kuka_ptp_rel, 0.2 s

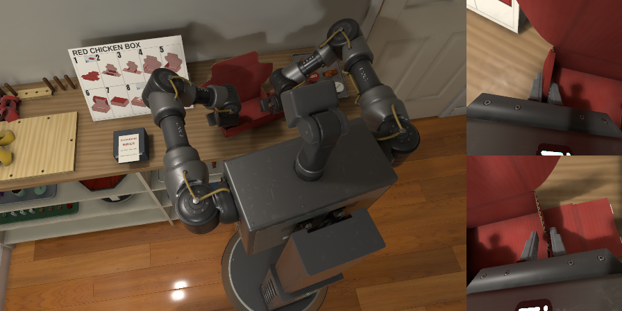R joints 90 14 -123 110 -60 -46 1, 545 -127 37, 57 2 -82, 4 -100 0, 24. L joints 91 3 -125 102 -63 -41 12, 556 82 33, 58 3 -82, 5 -100 0, 9. Torso joints 801. Base. Camera -205 249 1226, 43 -13 -90, -33 -94 -3

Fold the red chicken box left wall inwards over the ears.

R: PTP_REL {A1 0.16, A2 -0.06, A3 0.06, A4 0.31, A5 -0.37, A6 0.03, A7 0.47}
L: GRIP(0.0)
